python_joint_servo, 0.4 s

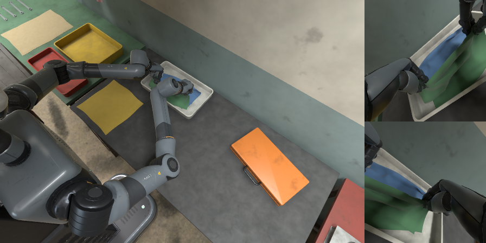R joints 48 14 -49 73 11 -70 57, 692 6 75, 7 -1 -100, 100 1 7, 0, tips 14 54 121, 25 63 126, 6 70 122, -14 43 56. L joints 48 47 -56 88 45 -67 51, 665 189 60, -17 0 -99, -99 -2 17, 0, tips 9 -53 120, 24 -52 125, 6 -71 122, -14 -43 56. Torso joints 657. Base. Camera 194 -430 977, 36 32 -88, 67 -74 0
right.servo_j([0.837, 0.245, -0.861, 1.279, 0.191, -1.219, 0.997])
right.gripper.move(0.000)
right.move_thumb(0.014, 0.054, 0.121)
right.move_index(0.025, 0.063, 0.126)
right.move_middle(0.006, 0.070, 0.122)
right.move_ring(-0.014, 0.043, 0.056)
left.servo_j([0.845, 0.820, -0.975, 1.537, 0.784, -1.167, 0.898])
left.gripper.move(0.000)
left.move_thumb(0.009, -0.053, 0.120)
left.move_index(0.024, -0.052, 0.125)
left.move_middle(0.006, -0.071, 0.122)
left.move_ring(-0.014, -0.043, 0.056)
torso.move(0.657)
base.move(0.000, 0.000, 0.000)

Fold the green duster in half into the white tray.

right.servo_j([0.879, 0.220, -0.881, 1.163, 0.243, -1.164, 0.986])
right.move_thumb(0.021, 0.077, 0.109)
right.move_index(0.023, 0.042, 0.118)
right.move_middle(0.006, 0.065, 0.121)
right.move_ring(-0.013, 0.043, 0.056)
left.servo_j([0.853, 0.786, -0.988, 1.470, 0.778, -1.134, 0.879])
left.move_thumb(0.021, -0.076, 0.107)
left.move_index(0.022, -0.030, 0.115)
left.move_middle(0.006, -0.070, 0.121)
left.move_ring(-0.013, -0.043, 0.057)
torso.move(0.659)
